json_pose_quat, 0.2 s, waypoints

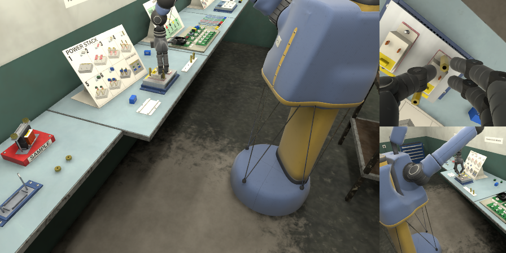R 745 -99 929, -1 1 -100, -15 99 1, 17, tips 0 -21 177, 15 20 179, -15 19 178. Base. Camera 751 1184 1579, -10 -77 -63, -99 11 3
{"arm": {"position": [0.745, -0.099, 0.929], "rotation": [0.006, 0.076, -0.997, -0.003], "gripper": 0.017, "thumb": [0.000, -0.021, 0.177], "index": [0.015, 0.020, 0.179], "middle": [-0.015, 0.019, 0.178]}, "base": [0.000, 0.000, 0.000]}

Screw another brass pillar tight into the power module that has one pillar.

{"arm": {"position": [0.744, -0.095, 0.930], "rotation": [0.002, 0.303, -0.953, -0.002]}}
